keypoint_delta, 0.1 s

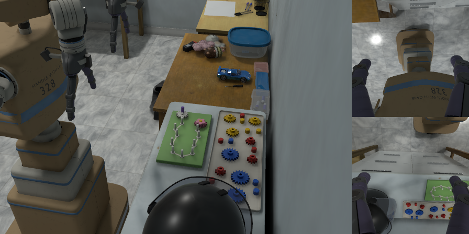R -251 551 815, 0 100 0, 20 0 98, 126, tips 0 -74 146, 0 74 147. L -186 529 1141, 0 100 0, -20 0 -98, 126, tips 0 75 146, 0 -74 147. Base. Camera 856, 0 60 80, 100 0 0

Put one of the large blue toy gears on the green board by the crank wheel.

R498499501501500500501500500 L498499501501500500501500500 B535462442
